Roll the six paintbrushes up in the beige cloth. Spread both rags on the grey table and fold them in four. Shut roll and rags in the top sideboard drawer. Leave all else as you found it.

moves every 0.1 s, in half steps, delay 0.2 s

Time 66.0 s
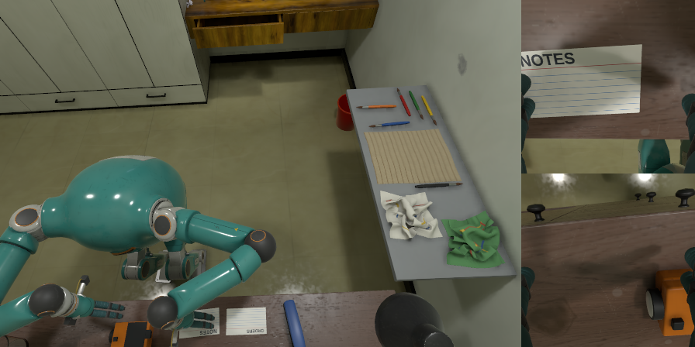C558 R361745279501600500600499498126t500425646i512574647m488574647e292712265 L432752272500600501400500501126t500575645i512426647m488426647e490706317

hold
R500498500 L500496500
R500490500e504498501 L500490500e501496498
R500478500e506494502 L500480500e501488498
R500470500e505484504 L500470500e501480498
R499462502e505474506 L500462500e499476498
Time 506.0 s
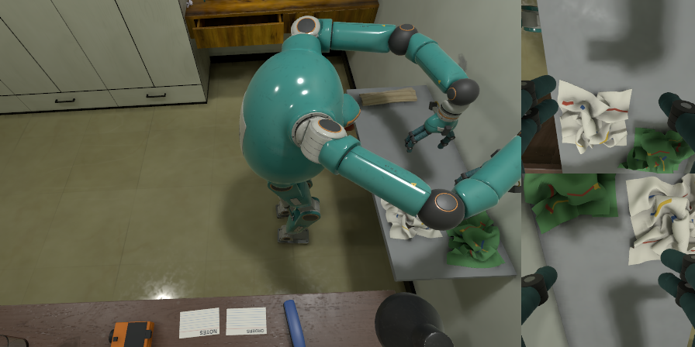C558 R657702359499600501400499499090t500446646i512553646m488553646e594656320 L631705401500600501600500501090t500554646i512447647m488447647e612654473

B500505500
B500514500
B500521500
R500498508499500499500 B500523500
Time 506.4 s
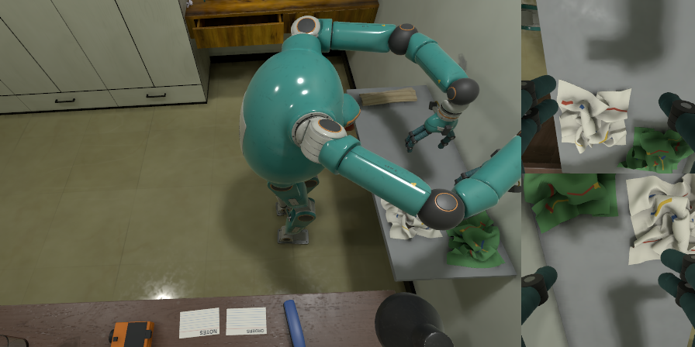C558 R657702359500600501400500499090t500446646i512553646m488553646e594656321 L631705401500600500600500501090t500554646i512447647m488447647e612654474

B500519500
B500511500
hold
hold
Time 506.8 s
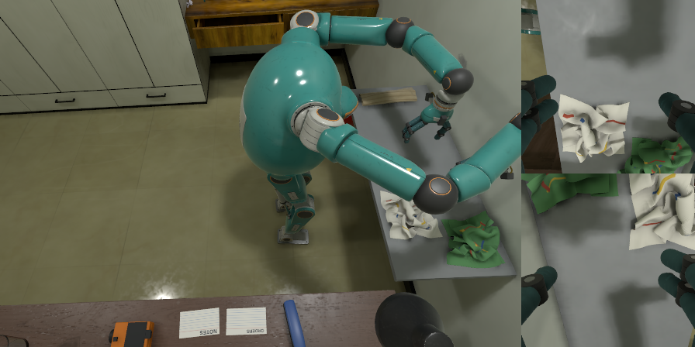C558 R657702370500600500400500499090t500446646i512553646m488553646e594656330 L631705412500600500600500501090t500554646i512447647m488447647e612654483

R500500497
hold
hold
hold
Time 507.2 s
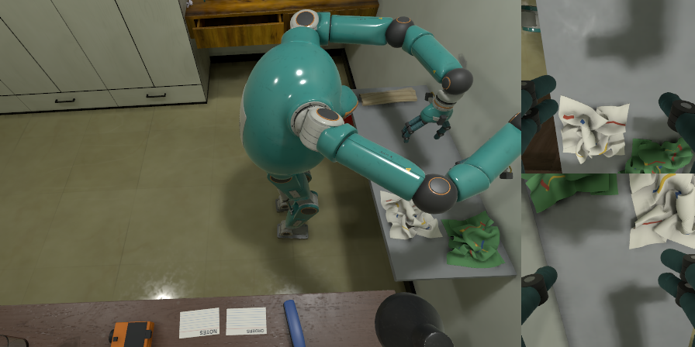C558 R657702369500600500400500499090t500446646i512553646m488553646e594656330 L631705411500600500600500501090t500554646i512447647m488447647e612654484

hold
R489506494500492500500t500505500i500495500m500495500 L495506494500506500500t500495500i500503500m500504500
R479512489500482500500t500513500i500487500m500487500 L489512488500510500500t500488500i500511500m500512500
R475514485500478500500i500487500 L488514484500512500500i500511500m500512500
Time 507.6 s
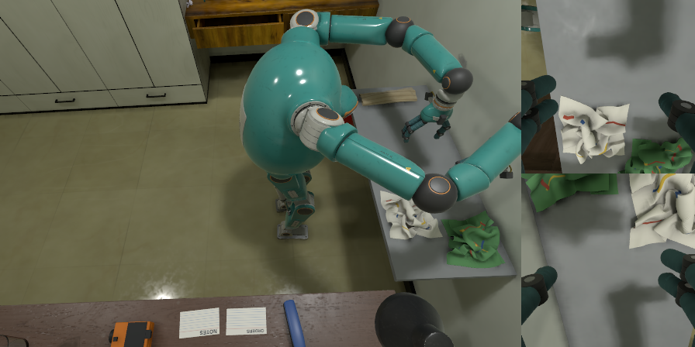C558 R657702369500600500400500499090t500446646i512553646m488553646e594656330 L631705411500600500600500501090t500554646i512447647m488447647e612654484

R474514483500478500500i500487500m500488500 L488514484500512500500t500492500i500511500m500512500
R472516484500478500500t500504500i500488500m500488500 L487516482500514500500t500496500i500512500m500512500
R472518484500476500500t500503500i500488500m500488500 L487516482500514500500t500496500i500512500m500512500
R471518483500476500500t500507500i500495500m500495500 L487516482500514500500t500495500i500511500m500506500
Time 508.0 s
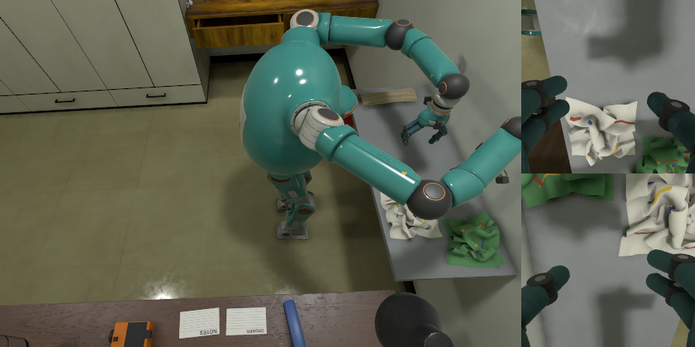C558 R652705366500600500401500484065t500458646i512540646m488541646e589656326 L628708408500600500600500493067t500543646i512458647m488459647e612655481

R470516482501474501500t500511500i500495500m500495500 L484518482500516500500t500489500i500505500m500505500
R470516482501474501500t500503500i500498500 L484518482500516500500t500498500m500502500
R468518483500474500500t500509498i500491498m500490498 L484518479499516499500t500495499i500505499m500507499
R467520481500472500500t500502500i500499500m500499500 L486518478499516499500t500495500i500502500m500502500
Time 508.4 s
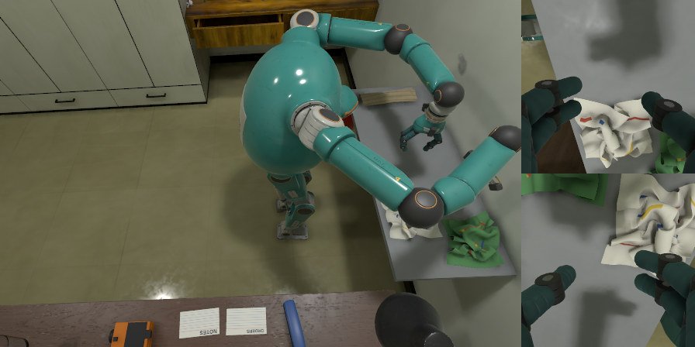C558 R645709363500600500406500466049t500465646i512530646m488531647e583657321 L625711404500600501598500481050t500537646i512470647m488469647e611657478

R466520480500472500500t500510498i500495499m500495499 L484518479500516500500t500494499i500503499m500502499
R466520480500472500500t500501501i500503501m500503501 L484518479500516500500t500497500i500499500m500499500
R467520481500472500500 L484520479500516500500t500499500
R467520481501472501500i500503501 L484520479499518501500
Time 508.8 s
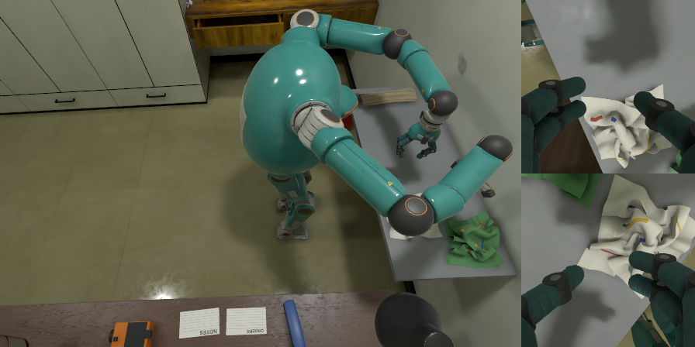C558 R638713359500600500415500447037t500471645i512526646m488526646e576656316 L622715400500600500595500469041t500530646i512473647m488473646e609659474

R466520480501472501500 L484520479499518501500
R467520481500472500500 L484520479500516500500
R465520483500472500500 L484520479500514500500
R467522484500472500500 L486522478499514499500
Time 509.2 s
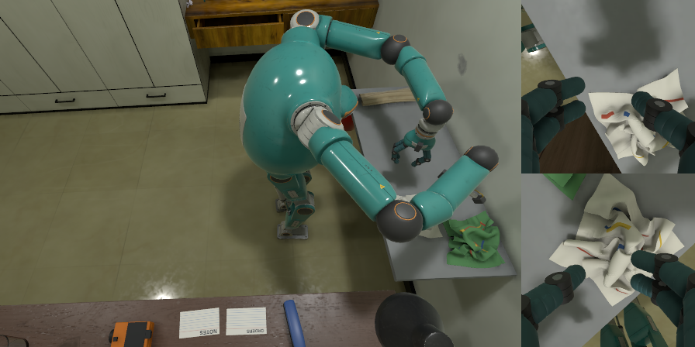C558 R631717354500600500429500430039t500471646i512528647m488528647e569655313 L618720395500600500590500457040t500529645i512472646m488472646e607661470

R468524483500474500500 L488522478499514499500
R470524484500476500500 L488522478500514500500
R468524486500476500500 L488522478500512500500
R469524487500476500500 L487522480500512500500
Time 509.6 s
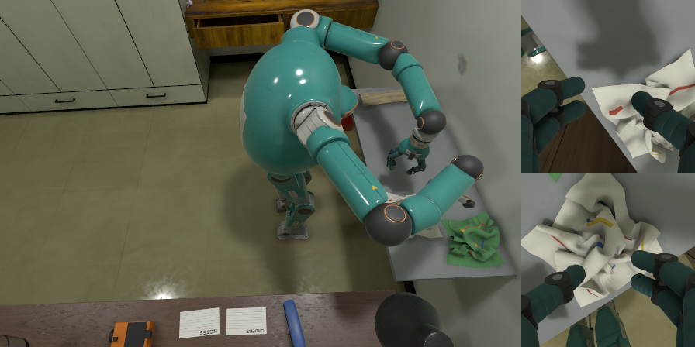C558 R624722351500600500445500417039t500471646i512528647m488528647e561653310 L615724391500600500585500447040t500529645i512472646m488472646e605664465

R471524486501476501500 L487522480500512500500
R472522487501478501500 L490520480500510500500
R472520487500480500500 L490520480500510500500
R474520489500480500500 L490518482499510499500
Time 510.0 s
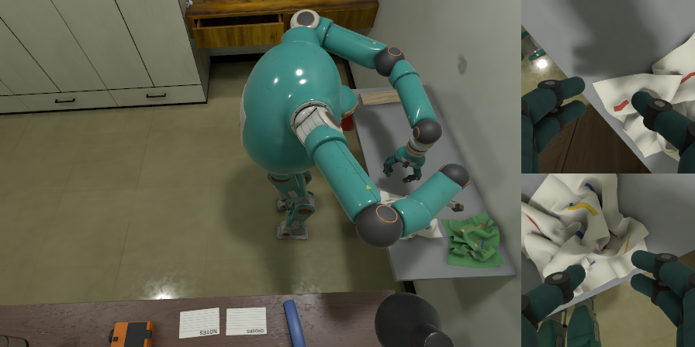C558 R617727348500600500461500408039t500471646i512528647m488528647e556650309 L612729386500600500580500439040t500529645i512472646m488472646e602666460

R476520489500480500500 L491518484499510499500
R476520489500480500500 L491518484500510500500
R478516490500482500500 L491516484500508500500
R486510494 L495510491
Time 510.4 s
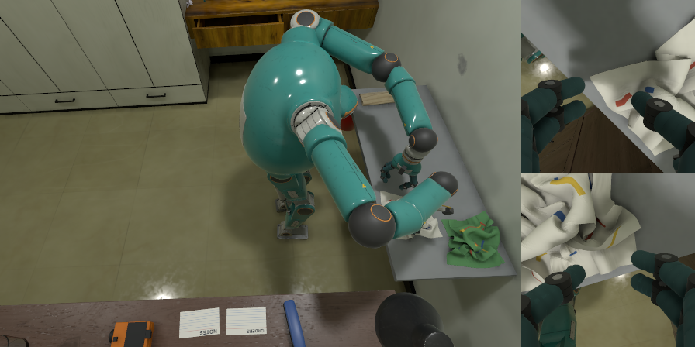C558 R611732345500600500476500403039t500471646i512528647m488528647e551648308 L610733382500600500575500434040t500529645i512472646m488472646e598668456

L500502497500502500500
R500500500500500500500
hold
L499502501
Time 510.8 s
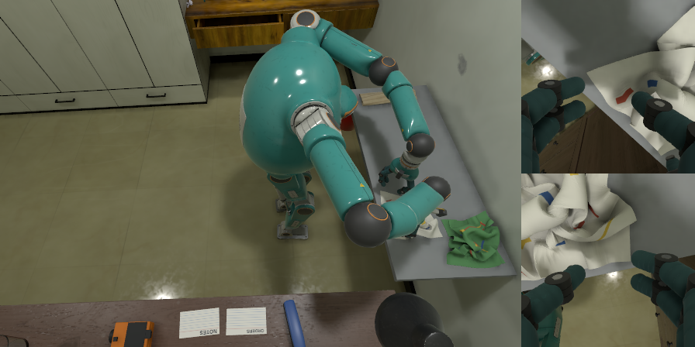C558 R608734343500600500484500401039t500471646i512528647m488528647e549647308 L609736380500600500572500431040t500529645i512472646m488472646e596669454

R499508499 L499508501500506500500
R499518499 L499516501500512500500
R497522497499500501500 L496522501500516500500
R496524496497500500500 L494526503500516500500
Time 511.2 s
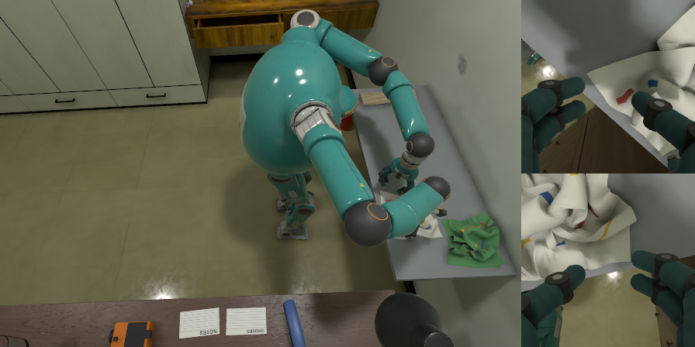C558 R608735343500600500484500401039t500471646i512528647m488528647e549647308 L609736380500600500570500429040t500529645i512472646m488472646e596670454

R496526496 L494526503500516500500
R497526497 L497526503500516500500
R499524496497500500500 L499526501500514500500
R500524497 L499526501500510500500
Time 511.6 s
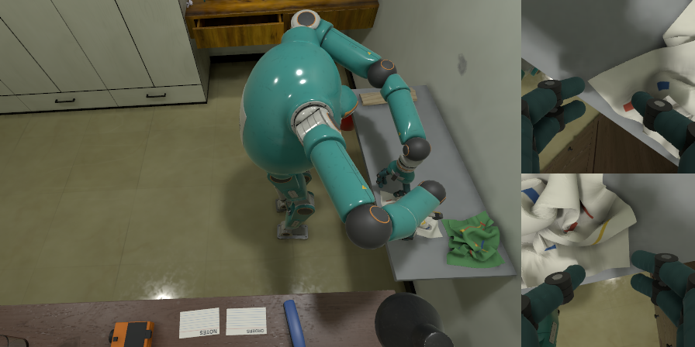C558 R607740343500600499484499401039t500471646i512528647m488528647e550649308 L608741381500600500561501421040t500529645i512472646m488472646e596672454

R499522499 L499522501500506500500
R499520499 L500518500
R500512500 L500512500
R500504500
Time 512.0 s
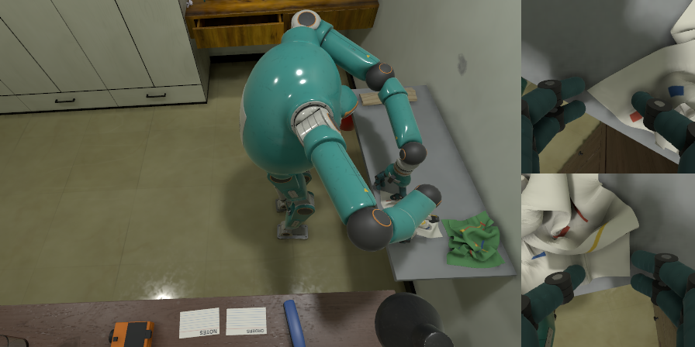C558 R607745342500600498484498401039t500471646i512528647m488528647e552652307 L608747381500600501555501416040t500529645i512472646m488472646e595675453

hold
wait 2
R500502500 L500502500
R500504500 L500504500
R500506500 L500506500
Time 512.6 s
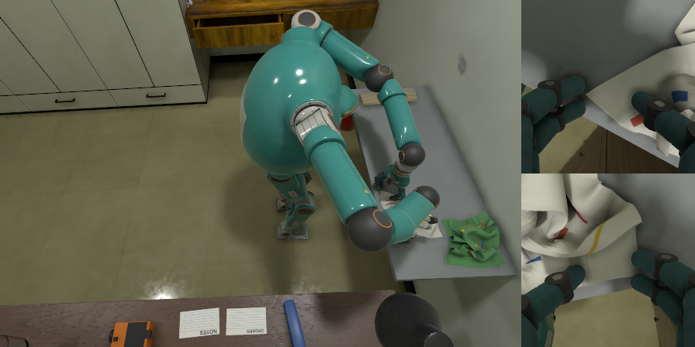C558 R607747342500600498484498401039t500471646i512528647m488528647e552653307 L608748381500600501555501416040t500529645i512472646m488472646e595676453

R500506500 L500506500
R500508500 L500508500
Rt500499500
hold
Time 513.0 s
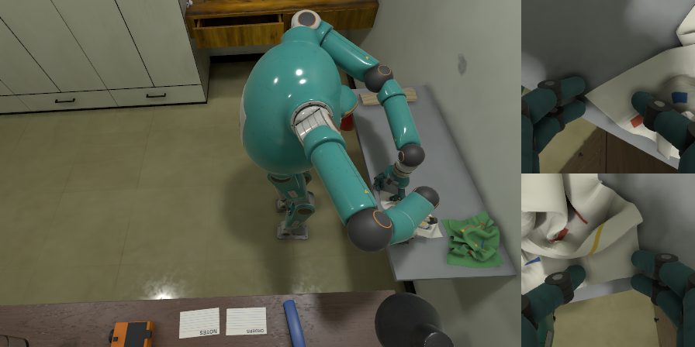C558 R607748342500600498484498401039t500472645i512528647m488528647e552653307 L608749381500600500555501416040t500529645i512472646m488472646e595676453

hold
Rt500498501
hold
Rt500498501 Li500500501
Rt500497501
hold
Rt500503501i500495500m500495500 L500506500t500495500i500504500m500504500
Rt500504501 Li500505500
Ri500495500m500495500 Lm500504500
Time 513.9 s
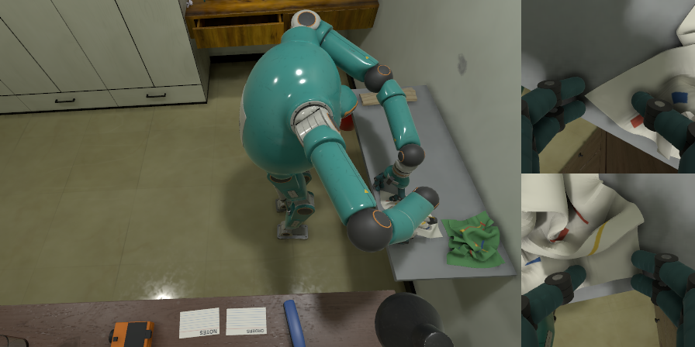C558 R607748342500600498484498401038t500472645i512528647m488528647e552653307 L608749381500600501555501416040t500529645i512472646m488472646e594677453

Rt500505500i500495500m500495500 Lt500496500i500505500m500504500
R499506496t500505500i500495500m500495500 Lt500496500i500504500m500504500
Rt500505500i500495500m500495500 Lt500496500i500504500m500504500
Rt500505500i500495500m500495500 Lt500496500i500504500m500504500
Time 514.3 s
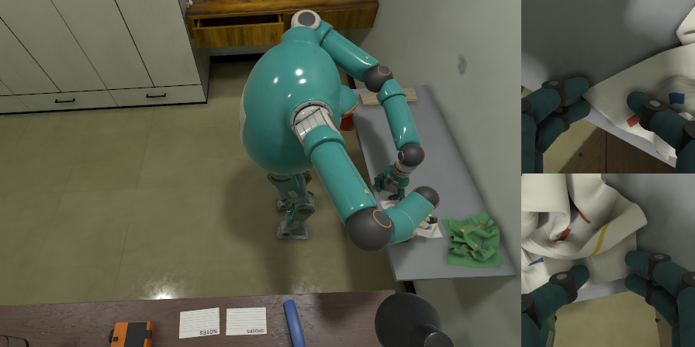C558 R607748342500600498484498401029t500475646i512522647m488521647e552653307 L608749381500600500555500416031t500525645i512476646m488477646e595677453

Rt500505500i500495500m500495500 L500504500t500496500i500504500m500504500
Rt500505500i500495500m500495500 L500506500t500496500i500504500m500504500
Rt500505500i500495500m500495500 Lt500496500i500504500m500504500
Rt500504500i500494500m500495500 Lt500496500i500504500m500504500
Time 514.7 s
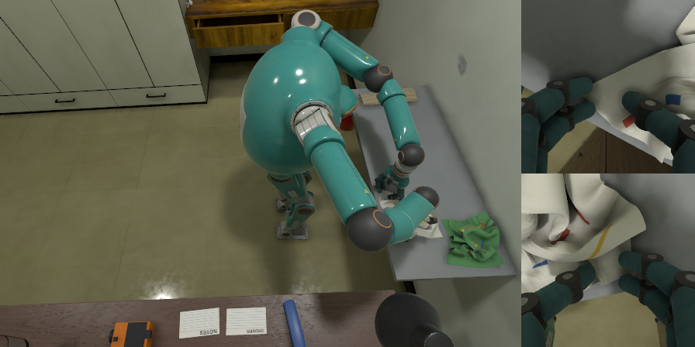C558 R607748342500600498484498401018t500481645i512516647m488516647e552653307 L608749381500600500555500416023t500520645i512479646m488482646e595677453

R499508499t500505500i500494500m500495500 Li500504500m500504500
Ri500494499m500495500 Lt500497500i500504500m500504500
Rt500504501i500494500m500495500 Lt500497500i500504500m500504500
Rt500504501i500495500m500495500 L500508500t500497501i500504501m500504501
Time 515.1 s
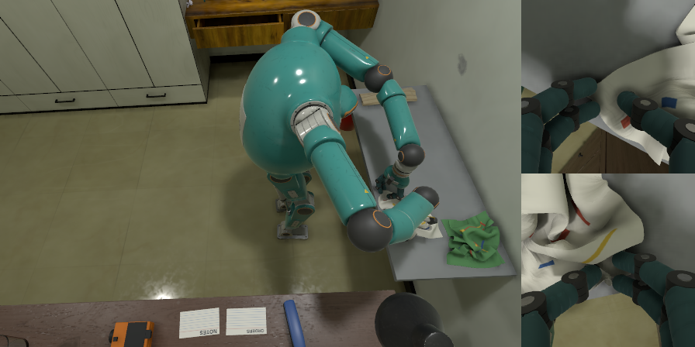C558 R607748342500600498484498401007t500486645i512511647m488510647e552653307 L608749381500600500555500416015t500516645i512483646m488486646e595677453

R499506499t500504500i500495500m500495500 Lt500497501i500504501m500504501
Rt500501500i500494500m500494500 Lt500497501i500504500m500505500
Rt500500499i500494499m500493499 L501508499t500496500i500505500m500506499
Rt500506498i500497498m500495498 L501506499t500495500i500505500m500506499
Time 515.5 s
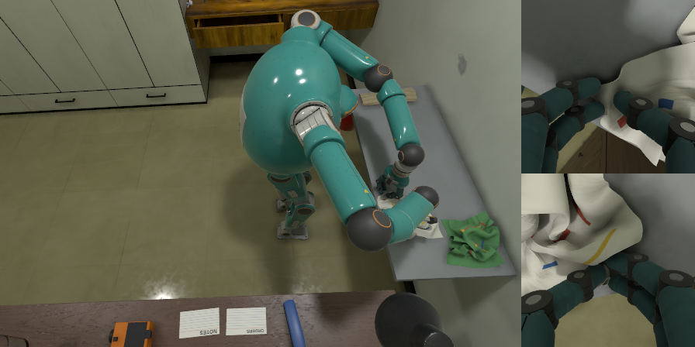C558 R607748342500600498484498401000t500490646i512506647m488507648e552653307 L607749381500600501555501416008t500513645i512486647m488490647e594677453

Rt500515494i500492495m500489494 Li500505500m500506500
Rt500522490i500488493m500484492 Lt500498500i500505500m500505500
Rt500522488i500486492m500482490 Lt500501500i500506500m500506500
Ri500487493m500482491 Li500506500m500505499
Li500507499
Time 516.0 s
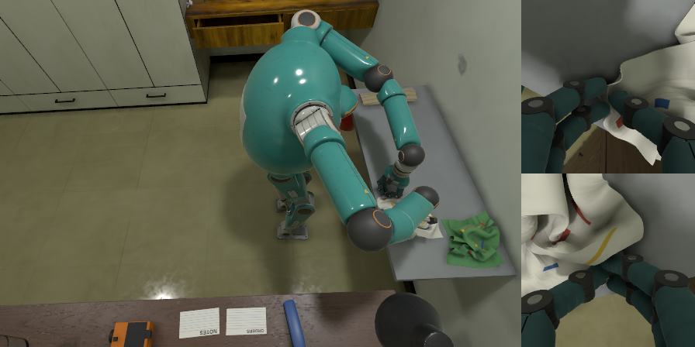C558 R607748342500600497484498401000t500492645i512500645m488506647e552653307 L608749381500600500555501416000t500511646i512491647m488495648e595676453

Rt500520489 Li500507499
R500508500 Lt500490496i500507497m500509496
Lt500482492i500512494m500515493
L501506499t500476487i500516490m500520489
Li500516491
Lt500477488
L501506499
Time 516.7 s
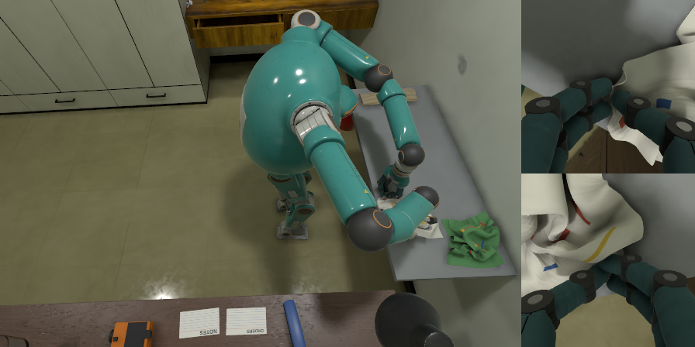C558 R607748342500600497484497401000t500492645i512500645m488506647e552654307 L607749381500600501555501416000t500512646i512495647m488497648e595676453

hold
R500506500 L501508499
hold
R499508499
L501506499
hold
hold
hold
L501508499
hold
L501506499
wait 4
R503492500501500501500 L504490502
R507476502504502502500 L505474506500498500500
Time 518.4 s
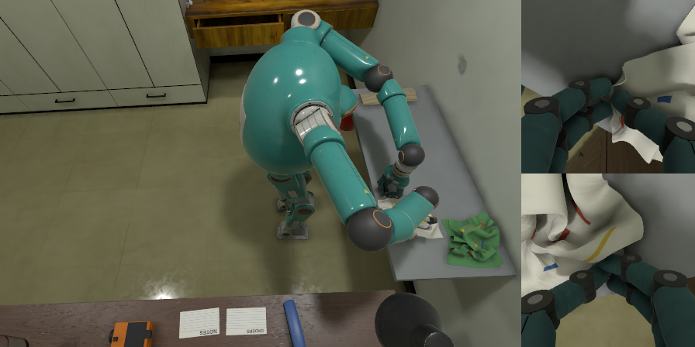C558 R607748342500600497484497401000t500492645i512500645m488506647e552653307 L608749381500600501555501416000t500512646i512495647m488497647e595676453

R512466508503506500500 L509466513
R512466513503508500500 L510466520500496500500m500519490
R512468516503508500500 L510466526
R513468518500508500500 L513468529500496500500
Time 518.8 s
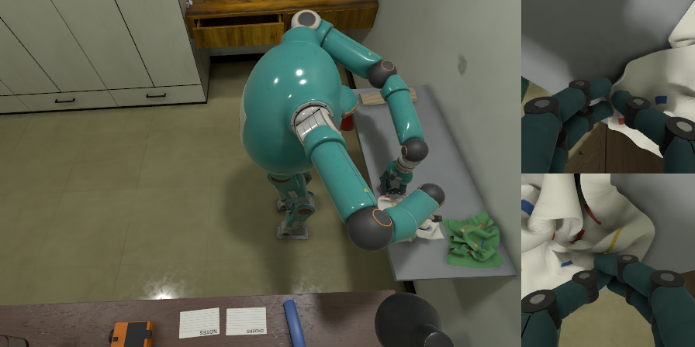C558 R609742343500600499482499402000t500495644i512496643m488505647e552652308 L609744383500600501556501417000t500512646i512495647m488497647e597674455

R516470521499508501500 L515470532500494500500
R517470525500510500500 L515470535500494500500
R517470525500512500500 L515470538500494500500
R519468526500512500500 L516468539
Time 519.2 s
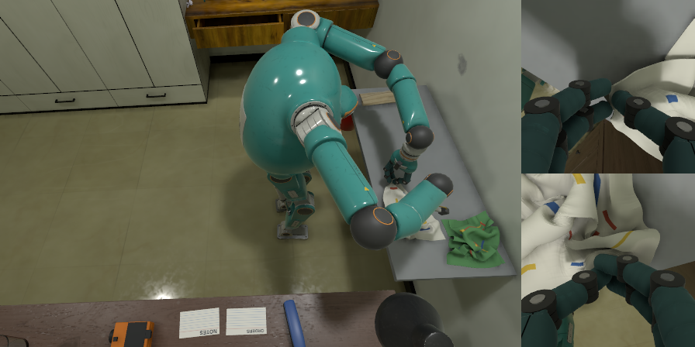C558 R612735347500600500475500403000t500495644i512496643m488505647e553651308 L612736390500600500559500419000t500512646i512495647m488497648e603670463

R519468526500512500500 L516466539501494501500
R519468526500512500500 L516466539501494501500
R520468528500510500500 L518468541500494500500
R520468528499510501500 L518468543500494500500
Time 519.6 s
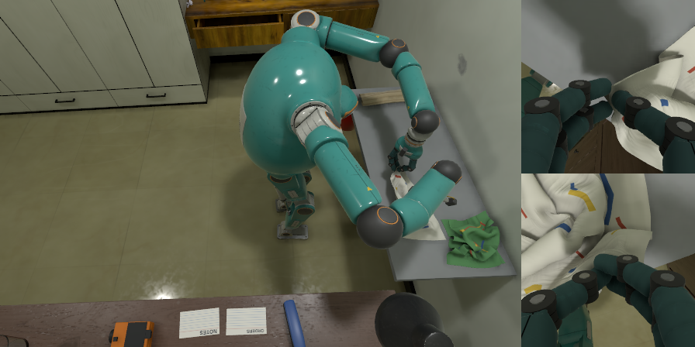C558 R616728353500600500467500406000t500495644i512496643m488505647e557652309 L615729398500600500563500422000t500512646i512495647m488497648e608666471

R518470532500512503500 L518470543
R518470535501512501500 L518470543501496501500
R518472538500510500500 L516472545501496501500
R515474540499510499500 L515474546500496500500
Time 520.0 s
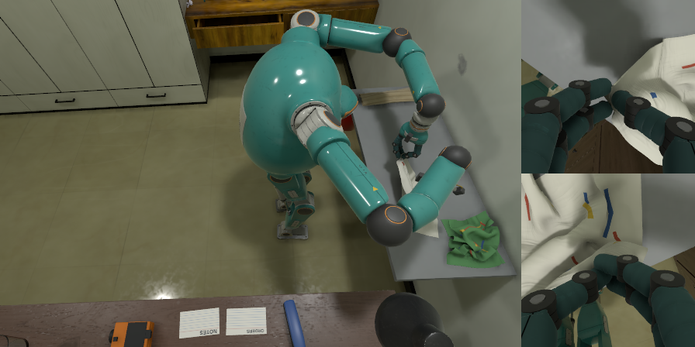C558 R620721360499600500459500409000t500495644i512496643m488505647e563654311 L619722407500600500565500424000t500512646i512495647m488497647e612662481

R515474540500510500500 L516476548500496500500
R515474540500510500500 L516474548
R516476542500510500500 L516474545501496501500
R516476539500510500500 L515476543
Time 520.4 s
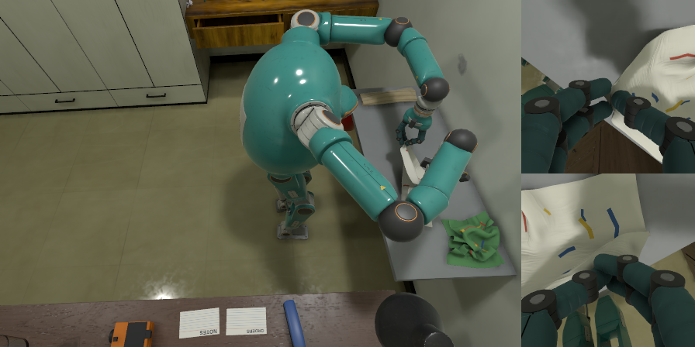C558 R623715369500600500452500412000t500495644i512496643m488505647e571657314 L623716418500600500568500426000t500512646i512495647m488497647e614658491

R515478538500508500500 L515476543500498500500
R514478536500508500500 L515478543500496500500
R514478536500508500500e533494524 L513478542
R515478535500508500500 L514478539
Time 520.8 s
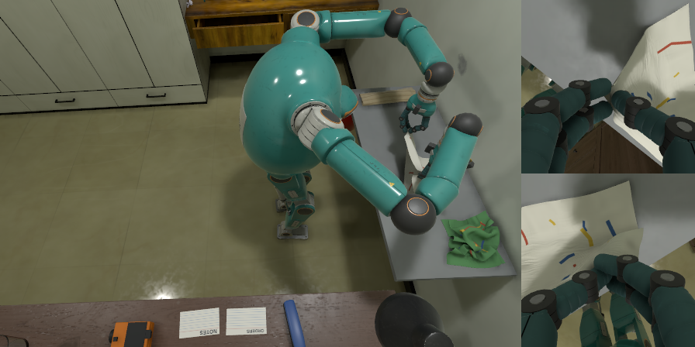C558 R627709377500600500446500416000t500495644i512496643m488505647e580658318 L626710427500600500569500428000t500512646i512495647m488497647e615655500

R514478533500508500500 L514478536500498500500
R511482530500508500500 L512482537500496500500
R511482530500508500500 L512482535
R510482529500506500500 L511482530
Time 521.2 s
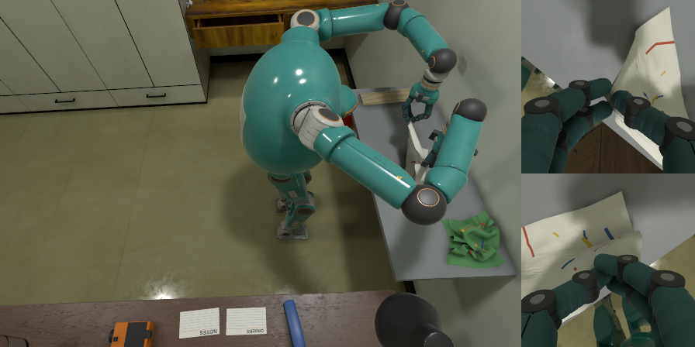C558 R630704385500600500441500420000t500495644i512497643m488505647e587657324 L629706435500600500571500429000t500512646i512495647m488497647e615653508

R506490516500504500500 L506490519
L501496507501498499500
L500500500
hold
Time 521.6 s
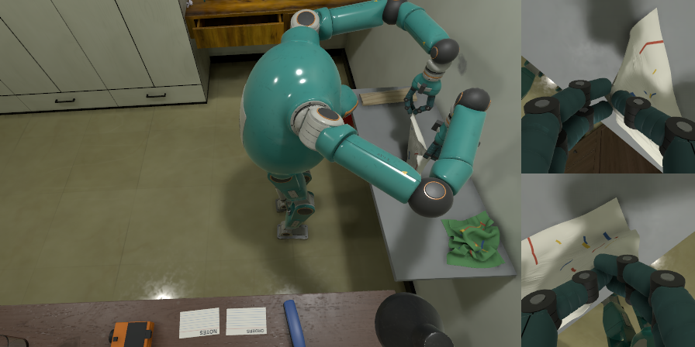C558 R631701390500600500437500422000t500495644i512497643m488505647e591657328 L631703441500600500571500430000t500512646i512495647m488497647e614651514

R500500500
hold
hold
R500500500 E502499
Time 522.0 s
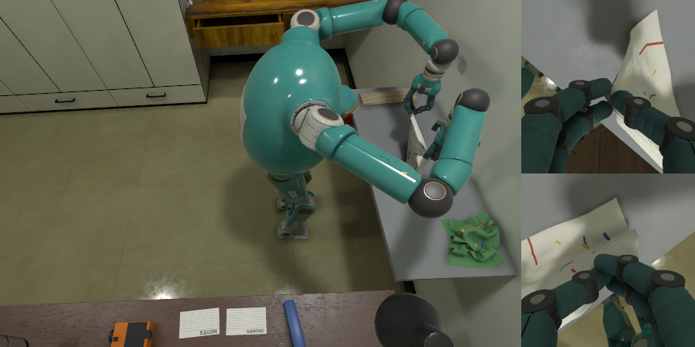C558 R631702390500600500437500422000t500495644i512497643m488505647e591657328 L631703441500600500572500431000t500512646i512495647m488497647e614651514

E517496
E545489
E578481
E601475
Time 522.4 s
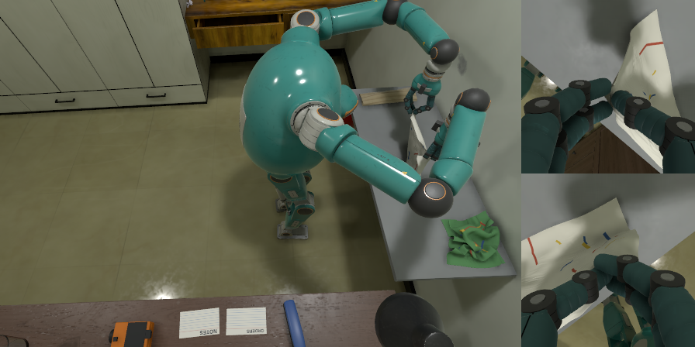C558 R631702390500600500437500422000t500495644i512497643m488505647e591657328 L631703441500600500572500431000t500512646i512495647m488497647e614651514

E606473
E591477
E560485
hold
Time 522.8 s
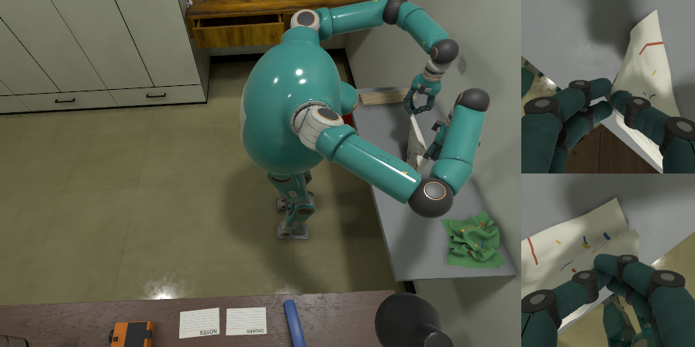C558 R631702390500600500437500422000t500495644i512497643m488505647e591657328 L631703441500600500572500431000t500512646i512495647m488497647e614651514

hold
hold
hold
hold
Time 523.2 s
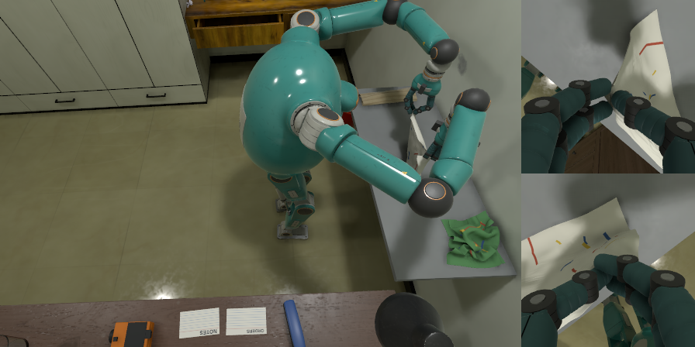C558 R631702390500600500437500422000t500495644i512497643m488505647e591657328 L631703441500600500572500431000t500512646i512495647m488497647e614651514

hold
R505486507499500496500 L503488508499500496500
R510474515499500492500 L508474515499500492500
R511466521498500488500 L509466519501500490500
R511466523500500488500 L509466521500500488500
R513466522500500488500 L511466521500500488500
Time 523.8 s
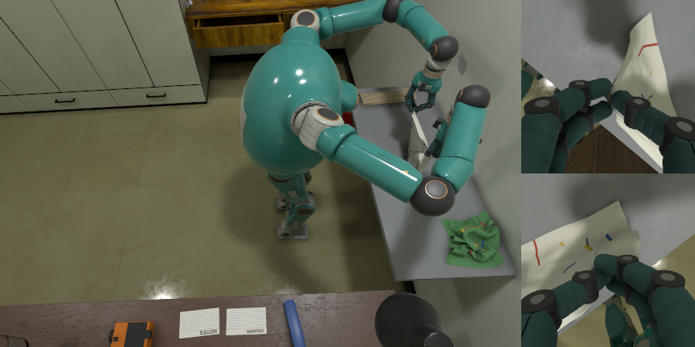C558 R633699391503600500437502422000t500495644i512497643m488505647e592656329 L632700442503600500572498430000t500512646i512495647m488497647e614649515

R513466522500500488500 L511466521500500488500
R516468526500500488500 L513470524500500488500
R518474532500500488500 L518474530500500488500
R523480537498500488500 L523480533501500490500
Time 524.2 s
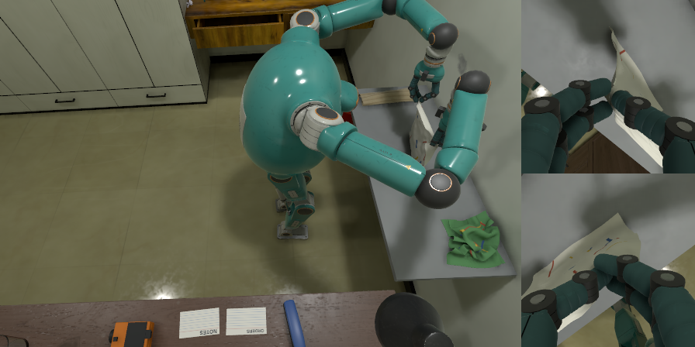C558 R636691396512599500438508422000t500495644i512497643m488505647e595652332 L634692447512599500571491430000t500512646i512495647m488497647e612644520

R527486539499500490500 L525486537501500492500
R530490540501500492500 L528490541499500492500
R530494542501500492500 L530494544499500492500
R530494544501500492500 L530494544501500492500
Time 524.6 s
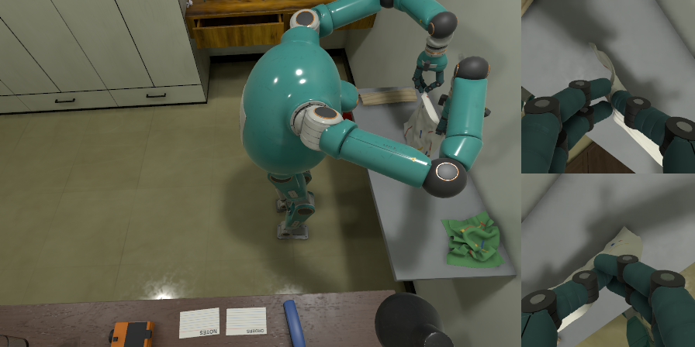C558 R641686404520598500438512422000t500495644i512497643m488505647e600651338 L639688454520598501570486430000t500512646i512495647m488497647e610642526

R530494544501500492500 L530496544501500492500
R530494544501500492500 L530494544501500490500
R530496544499500490500 L530494544501500490500
R530494544499500490500 L530494542501500492500
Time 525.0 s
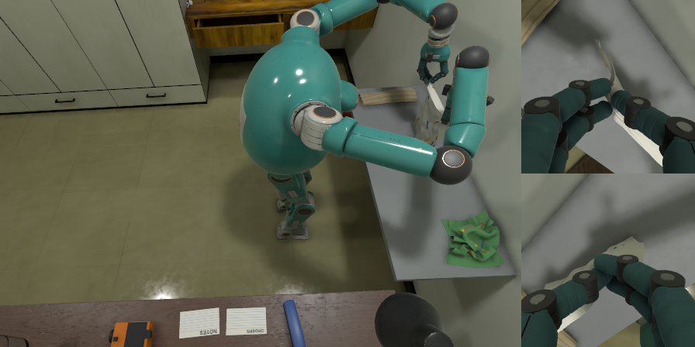C558 R647685413526597500439516422000t500495644i512497643m488505647e606650347 L646686464526597500569482430000t500512646i512495647m488497647e607642534

R530496542501500492500 L530496542499500494500
R529496538501500494500 L532496540499498494500
R531498536501500494500 L533498538499498494500
R533500536 L533498534501500494500
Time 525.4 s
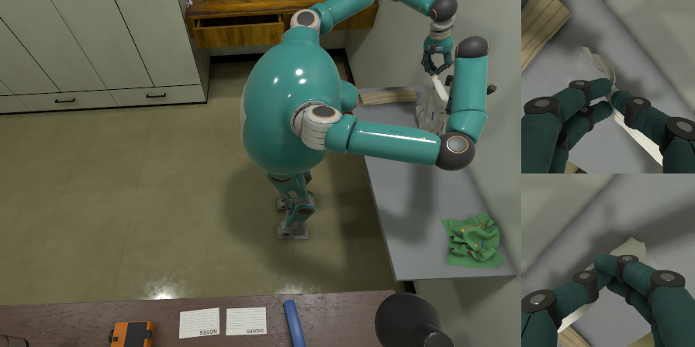C558 R654684423532595500440520422000t500495644i512497643m488505647e610649356 L652685473531595500568478430000t500512646i512495647m488497647e604643541

R533500534499500496500 L533500532
R532500530499500496500 L534500530499500496500
R532500528499500496500 L532500528499500496500
R530500526501500496500 L530498526
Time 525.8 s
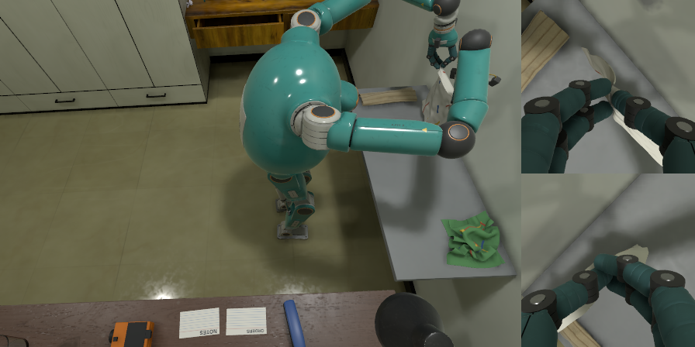C558 R661683431535594500441522422000t500495644i512497643m488505647e613649365 L660685481535594501567475430000t500512646i512495647m488497647e602644545

R526500525 L528500525500500498500
R516500514 L516500514
L505500505500500498500
hold
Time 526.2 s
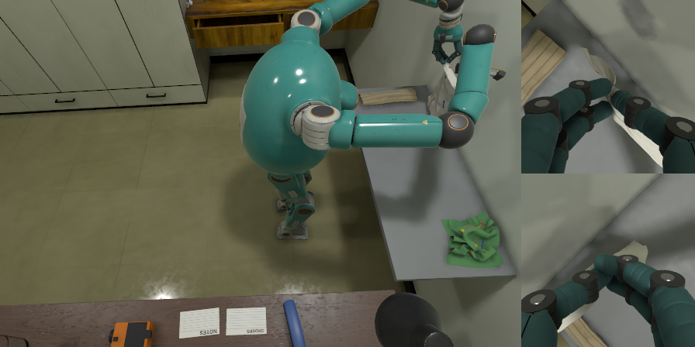C558 R668684437537593500441523422000t500495644i512497643m488505647e615649372 L666685487536593500567474430000t500512646i512495647m488497647e602645546

hold
hold
hold
hold
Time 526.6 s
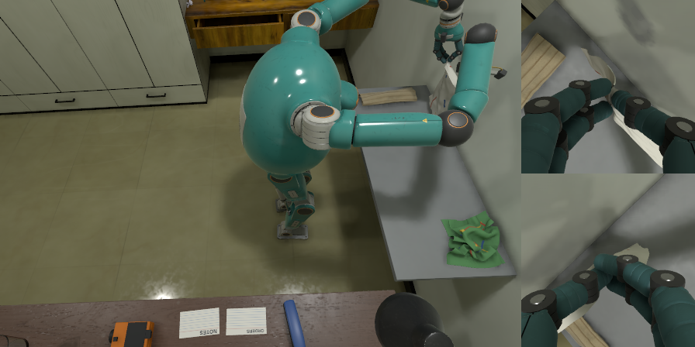C558 R669683437537593500441524422000t500495644i512497643m488505647e615649372 L667685488537593500566473430000t500512646i512495647m488497647e601645547

R500500500
R500502500
R496510499 L497512496
R491522495 L493524495500498502500
